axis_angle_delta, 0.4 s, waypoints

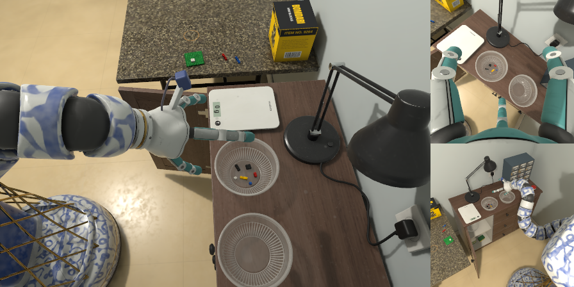R 808 11 685, 69 28 -67, 25 -96 -15, 142, tips 0 -82 147, 71 41 147, -71 41 147. Camera 812 -266 1148, 0 49 -87, 100 -5 -3

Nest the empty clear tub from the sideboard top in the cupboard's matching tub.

position: -0.8 -3.7 0.2; rotation: 0.85 0.17 -0.50 18.9; thumb: 0.0 0.0 0.0; index: 0.0 0.0 0.0; middle: 0.0 0.0 0.0
